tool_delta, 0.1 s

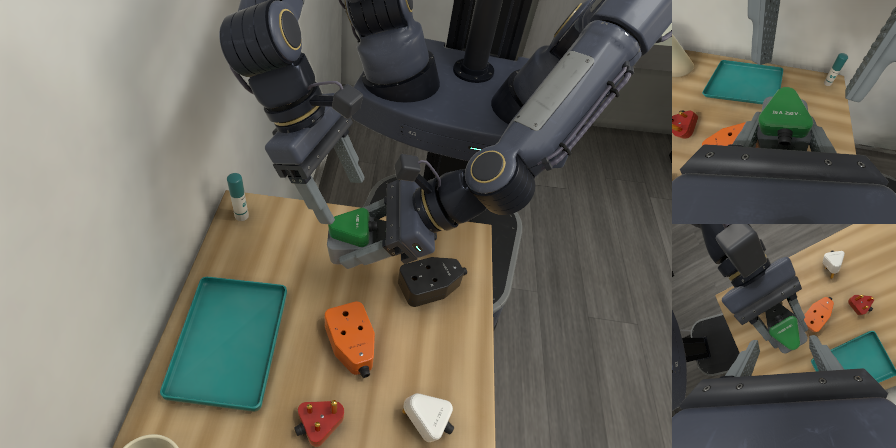R 6 506 490, 39 91 -16, -50 5 -87, 72. L 23 589 477, -80 60 6, 8 0 100, 60. Camera 708, 0 76 65, 100 0 0

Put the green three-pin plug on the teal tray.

R500500526500500500490 L500500500500500500490
